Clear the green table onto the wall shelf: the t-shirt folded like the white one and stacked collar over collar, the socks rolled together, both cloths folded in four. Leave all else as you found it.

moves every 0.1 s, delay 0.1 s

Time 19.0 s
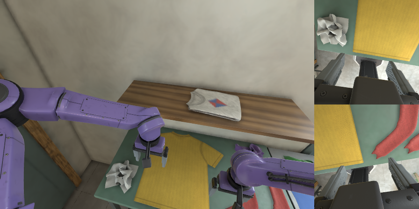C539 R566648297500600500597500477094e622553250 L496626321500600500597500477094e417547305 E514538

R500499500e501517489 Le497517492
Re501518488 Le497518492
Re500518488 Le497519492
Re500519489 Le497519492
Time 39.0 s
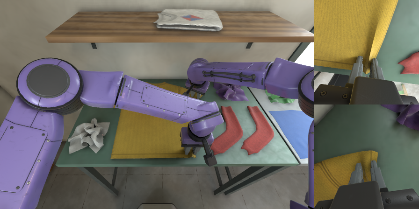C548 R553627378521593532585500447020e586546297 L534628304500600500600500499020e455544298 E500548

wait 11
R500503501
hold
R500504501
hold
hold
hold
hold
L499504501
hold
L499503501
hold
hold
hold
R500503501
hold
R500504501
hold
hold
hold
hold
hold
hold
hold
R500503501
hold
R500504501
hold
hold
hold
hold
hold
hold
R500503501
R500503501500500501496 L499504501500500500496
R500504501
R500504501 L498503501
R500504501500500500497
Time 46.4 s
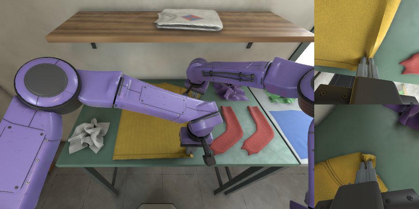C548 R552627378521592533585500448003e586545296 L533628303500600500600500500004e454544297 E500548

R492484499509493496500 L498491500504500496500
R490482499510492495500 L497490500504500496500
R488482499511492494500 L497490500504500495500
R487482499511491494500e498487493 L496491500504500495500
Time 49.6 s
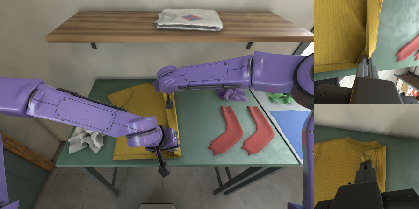C548 R508610377493571570595483527003e575537295 L518621303546587520588453499004e414544293 E500548

hold
R494504500499496497500 L498501500500499497500
R487507500498493494500 L496502500500499495500
R481512500496492491500 L495504500500500493500
R479514501494493490500 L494505500499501492500
R479518501493494489500 L495506499499501492500
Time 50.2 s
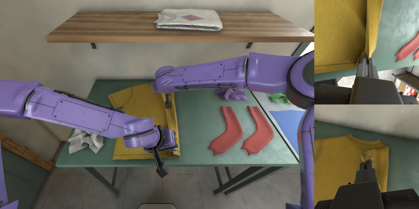C548 R505613378493574567592478533003e570539296 L517622304550584520586449500004e410546292 E500548

R480521501493495489500 L496507500498501492500
R482522500494496489500 L497507499498501492500
R484522500494496490500e476519509 L497507500498501493500
R487519500495497492500e481519508 L497506500499500494500
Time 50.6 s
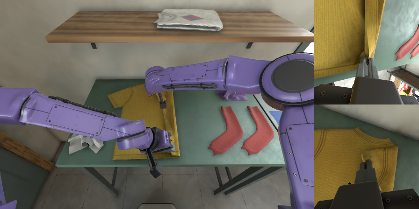C549 R499619378499579561587470540003e561544299 L516624303557580518582442500004e405551292 E500548

R490515500496497494500e485515506 L498505500499500496500
R494510500e490510504 L499503500500500497500
hold
hold
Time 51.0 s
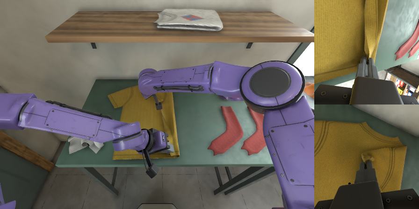C549 R496624378503581558583466543003e558547301 L515625303560578517579439500004e403553291 E500548

hold
hold
R496499500500500500512 L496499500500500500510
R492498500500500500525 L491497500500501501523
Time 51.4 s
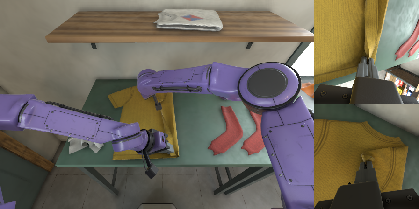C548 R496624378503581558583466544015e557548301 L515625303561577517578438500013e403554291 E500548

R486497499500502501500 L483495500499501502500
R480496498499503502504 L477497500499500504506
R476493495499505505500 L474495501500500506500
R474491490499506506500 L472495500500500508503
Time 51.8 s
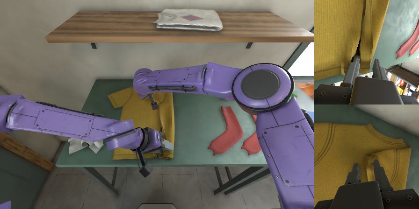C549 R490623377503582557585468542032e553548300 L509623303559579517580440500032e398552287 E500548

R478490487500507507500 L472493500500500509500
R483490486500507506500 L472492500500500509500
R488491487500506506500 L472491501500499509500
R491492488500505505503e499494497 L472491501500498508500
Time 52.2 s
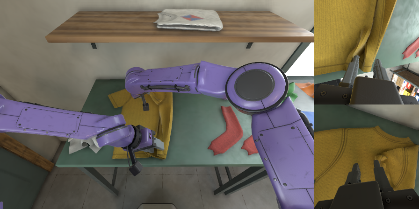C548 R484620373501582557590474535032e550546299 L500621304552584517585448500034e393549281 E500548

R493492489500505504500 L473491502499498508500
R494492489500505504500 L473490503499498508500
R495492489500505503500 L473490504499498509500
R495493489500504503500 L473489505500498509500
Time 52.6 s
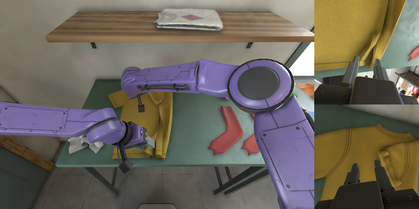C548 R482617370501582557593478531035e550544298 L492618304544588517589455502034e389547276 E500548

R496492490500504503500 L474489506500497508500
R497493490500504503500 L474488507500497508500
R498493490500504503500 L474488507500497508500
R498493490500505503500 L474487508500498508500
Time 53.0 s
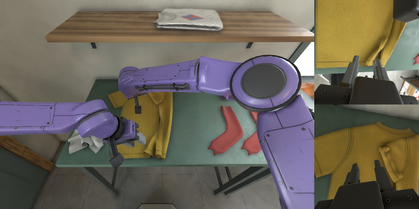C548 R481615367501582557594481527035e549541296 L484614306536592519593463505034e386546270 E500548

R498493490499505504500 L474487509500498509500
R498495490499504504500 L475487509499498508500
R499495492500504503500 L478488509499498507500
R500496493500503502500 L483490507499498506500
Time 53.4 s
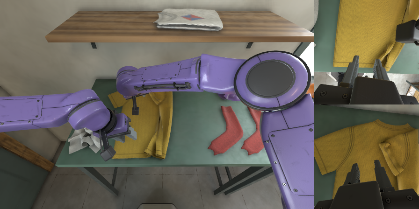C548 R481613364500582557596485522035e550538295 L476610309528594519595471507034e384544266 E500548

L489494505
R500499498500501501500 L494497502
hold
hold
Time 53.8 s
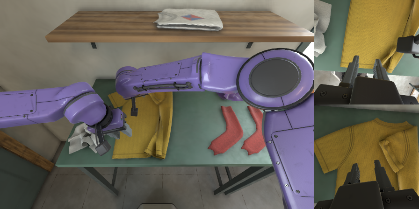C548 R480612363500582557597486520035e550537294 L473609310524595519596474508034e384544265 E500548

hold
R505499494498501500496e507499501
R511498488496503501490
R518497479493504502500
R523497472491506503494
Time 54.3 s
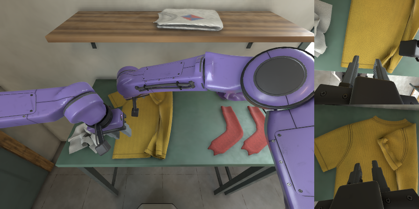C549 R483612360501584554597487519025e553536294 L473609310524595519596474508034e384544265 E500548

R526497467490507503500
R527498465489507503494e529486493
R526499463489508503500e529487493
R525499463488508503496
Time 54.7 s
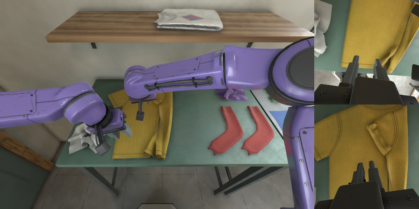C548 R491611350501589545599493513013e561532292 L473609310524595519596474508034e384544266 E500548

R524499462488508503500
R522499462488507503492
R520500461488507504500
R518500461489507504500e523493491
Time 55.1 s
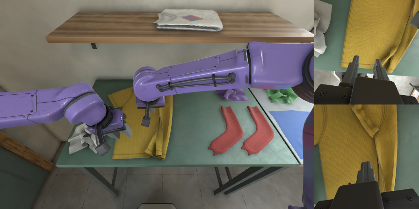C548 R497611340501593536600497506000e567529290 L473609310524595519596474508034e384544266 E500548

R516501460488507503500e521495491
R514501458488507502500e518495491
R513504454488507501500e516494491 L500499500
R512506451489507501500e514494491
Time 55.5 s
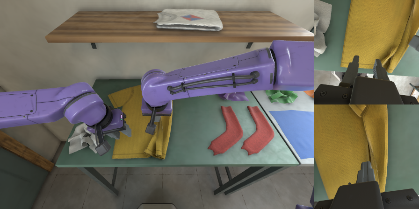C549 R503611325500597523600501498000e576526286 L473609310524595519596474508034e384544265 E500548

R511509449489506500500e512495492
R511512449488506500500
R510514453488506500500
R508516459488506501500
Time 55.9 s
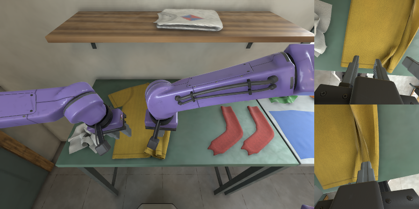C548 R506615310500599511600501491000e579524284 L473609310524595519596474508034e384544265 E500548

R507520470489505501500
R505523480491504501500e502510509
R503525489494503500500e499512512
R502524495e497511511
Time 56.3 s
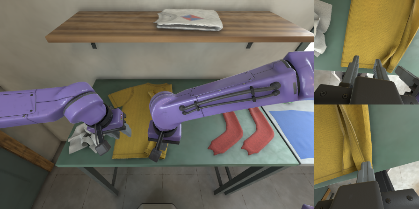C548 R508621302500600501599500486000e580526285 L473609310524595519596474508034e384544265 E500548

R501518498e496507508
Re498503504
hold
hold
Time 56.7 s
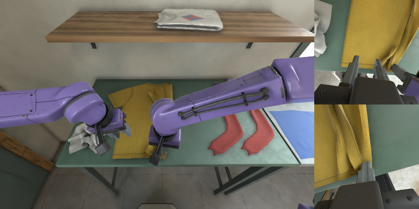C548 R508626302500600500599500486000e579528287 L473609310524595519596474508034e384544266 E500548

hold
hold
R500502500
R500504500
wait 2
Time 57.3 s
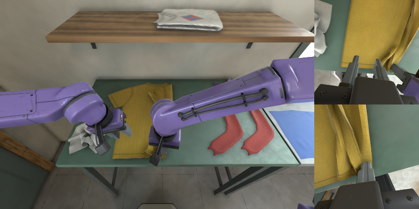C548 R508626302500600500599500486000e579528287 L473609310524595519596474508034e384544266 E500548

R500501500
hold
R500501500
hold
R503501500499499500500
R507501500499498501500
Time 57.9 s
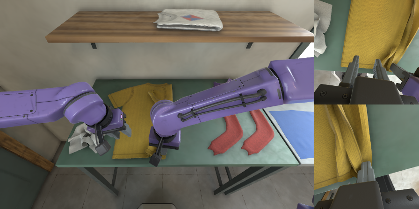C548 R508627302500600500599500486000e579528288 L473609310524595519596474508034e384544265 E500548

R510501500499497501500
R511501500500497500500
R512501501500497500500
R511501501500497500500
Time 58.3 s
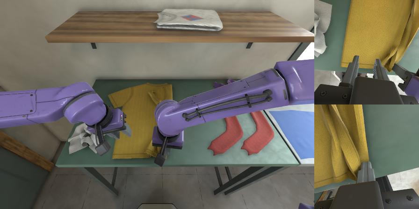C548 R511627302500600499599500489000e581529287 L473609310524595519596474508034e384544265 E500548

R511501501500497500500
R511501501500497500500
R512501501500497500500
R512501500500497500500
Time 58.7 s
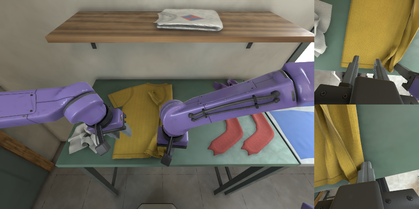C548 R515628302499600499600501492000e585530286 L473609310524595519596474508034e384544265 E500548

R512502500500497500500
R511502500500497500500
R511501501500497500500
R511501501500497499500
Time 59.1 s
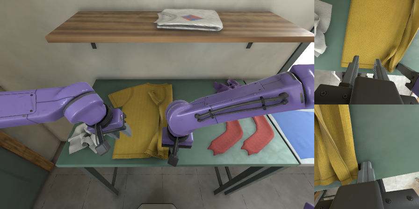C548 R518628303499600499600501495000e589530285 L473609310524595519596474508034e384544265 E500548

R511501501500496499500
R511501500
R508501500500498500500
hold
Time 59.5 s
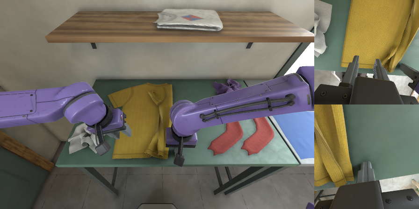C548 R522628303500600499600500499000e592531284 L473609310524595519596474508034e384544265 E500548

R502500500
hold
hold
R497494500500501500500
R495488499501502500500
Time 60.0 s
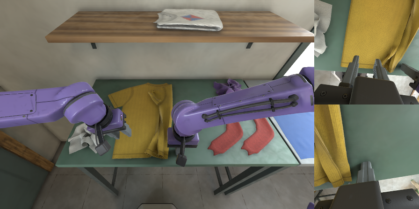C548 R522628303500600499600500499000e592531284 L473609310524595519596474508034e384544265 E500548

R491484499501504500500
R488485498501504500500
R483489499500505500500
R479493499500506500500e481495504
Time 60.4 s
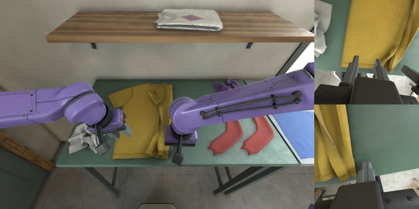C548 R520624302500600500600500495000e591528283 L473609310524595519596474508034e384544266 E500548

R476496499500506500500e478496507
R475499498500506500500e477497507
R479501499500505500500 L500500500
R485504499500504500500
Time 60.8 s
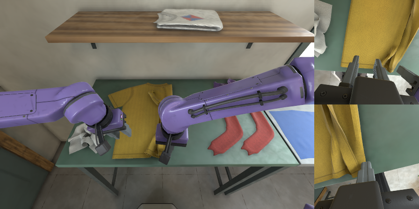C548 R512623302500600500599500488000e582526284 L473609310524595519596474508034e384544266 E500548

R492509500
R496514500
R499513500
hold
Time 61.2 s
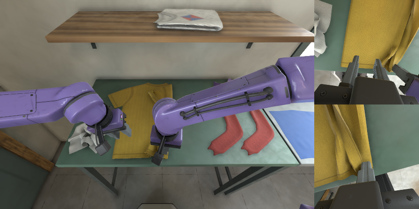C548 R509626302500600500599500486000e579527286 L473609310524595519596474508034e384544266 E500548

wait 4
R500501500
hold
hold
R500501500
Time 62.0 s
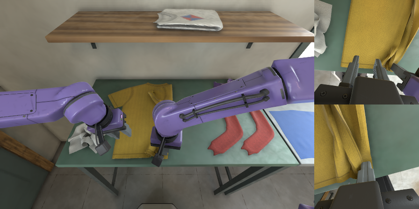C548 R509627302500600500599500486000e579527286 L473609310524595519596474508034e384544266 E500548

hold
R500501500
R500502500
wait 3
R502501500
R505501500
R508501500499499500500
R509501501499498500500
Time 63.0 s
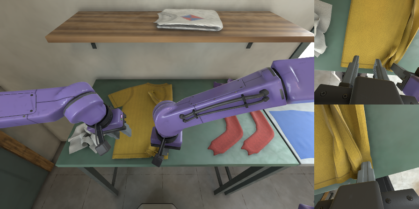C548 R510628302500600500599500486000e579527286 L473609310524595519596474508034e384544266 E500548

R510501501500497500500
R510501501500496500500
R510501500
R510501501500497500500
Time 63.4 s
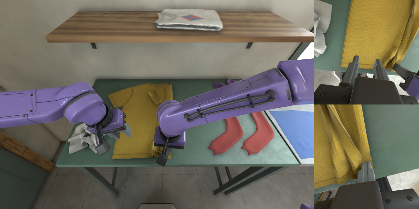C548 R512628302500600500599500489000e582528286 L473609310524595519596474508034e384544266 E500548

R511501501500497499500
R511501501500496499500
R511501500
R510501500500496500500
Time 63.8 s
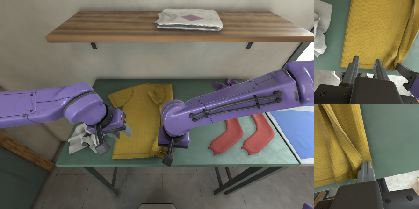C548 R516628303500600500600500493000e585528285 L473609310524595519596474508034e384544266 E500548

R510501500500497500500
R510502501500497500500
R510502501500497499500
R510501501500497499500
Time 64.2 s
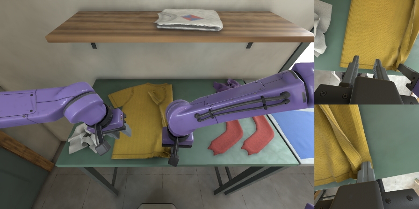C548 R519628303499600500600501496000e588528284 L473609310524595519596474508034e384544266 E500548

R508501500
R506501500500498500500
hold
hold
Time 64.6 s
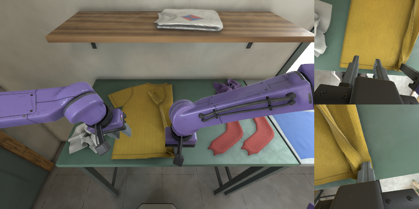C548 R521628303500600500600500499000e590529283 L473609310524595519596474508034e384544266 E500548

hold
R500495500 L495501505502498503500
R500489500 L489503510503496506497
R500482500 L482504519505493509500
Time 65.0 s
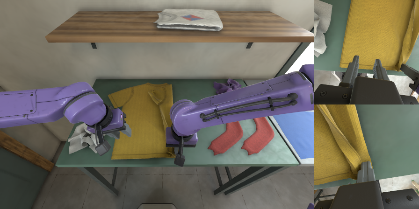C548 R521627303500600500600500499000e590528283 L472609311523595519596475509033e384543266 E500548

R500477500500500500510 L477506525506491512500
R497478500499500500508 L474507531506490512500
R494482500499500500505e500496496 L474508535505490511500
R489487499e493497501 L475508538504490509500
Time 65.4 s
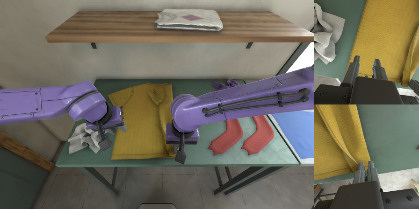C548 R521621303500600500600500499006e591526280 L466611317512596525598484515031e386541267 E500548

R483490499500500499508e487497504 L476508540504491507500
R476491498 L477508541504492507500
R471492498500500500506 L478508541504492507500
R468493498 L480508541505492507500
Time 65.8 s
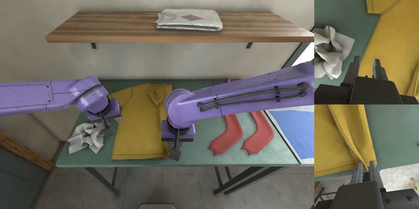C548 R515617303500600500600500499022e586525281 L458614330499595530596493525031e390539271 E500548

R466495499500500500504 L482508541504491507500
R465496499 L484507540504492506500
R463498498e468500509 L486506539504492506500
R462499498 L488506537503493504500
